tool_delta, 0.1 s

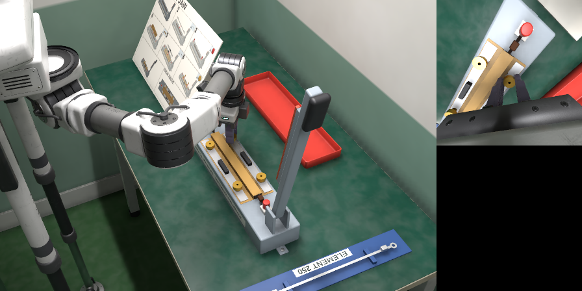R 5 969 1067, 0 100 0, 28 0 96, 24. Base. Camera 1055, -2 69 73, 100 3 0

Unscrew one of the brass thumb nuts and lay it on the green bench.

R499501501500499440494 B500500500
